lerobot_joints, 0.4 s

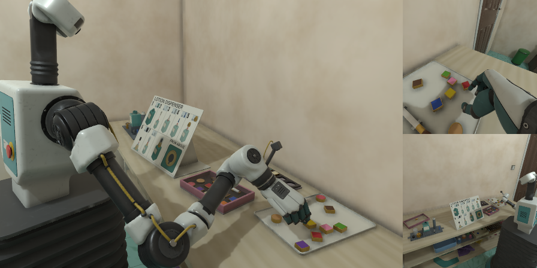R joints 15 40 107 -1 -95 107, 486 -521 59, 48 -5 -87, -11 -99 0, 20, tips 15 22 124, 15 72 125, 7 43 74, -10 40 66, -21 39 60. Torso joints 256. Base. Camera -221 -853 534, 67 68 -30, 72 -70 1
{"j1.pos": 15.1, "j2.pos": 39.7, "j3.pos": 106.9, "j4.pos": -1.4, "j5.pos": -94.7, "j6.pos": 107.3, "grip.pos": 21, "thumb_x.pos": 14.9, "thumb_y.pos": 22.2, "thumb_z.pos": 124.0, "index_x.pos": 14.6, "index_y.pos": 71.7, "index_z.pos": 125.2, "middle_x.pos": 6.6, "middle_y.pos": 42.9, "middle_z.pos": 73.9, "ring_x.pos": -9.8, "ring_y.pos": 40.2, "ring_z.pos": 66.1, "little_x.pos": -21.5, "little_y.pos": 39.1, "little_z.pos": 59.7, "t1.pos": 255.7, "forward.pos": 0.0, "left.pos": 0.0, "turn_left.pos": 0.0}

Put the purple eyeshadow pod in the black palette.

{"j1.pos": 8.1, "j2.pos": 48.2, "j3.pos": 107.6, "j4.pos": 2.9, "j5.pos": -99.9, "j6.pos": 123.6, "grip.pos": 21, "thumb_x.pos": 14.6, "thumb_y.pos": 22.5, "thumb_z.pos": 124.0, "index_x.pos": 14.5, "index_y.pos": 71.4, "index_z.pos": 125.2, "middle_x.pos": 6.5, "middle_y.pos": 43.3, "middle_z.pos": 73.6, "ring_x.pos": -9.9, "ring_y.pos": 40.4, "ring_z.pos": 65.8, "little_x.pos": -21.1, "little_y.pos": 39.2, "little_z.pos": 59.2, "t1.pos": 255.7, "forward.pos": 0.0, "left.pos": 0.0, "turn_left.pos": 0.0}
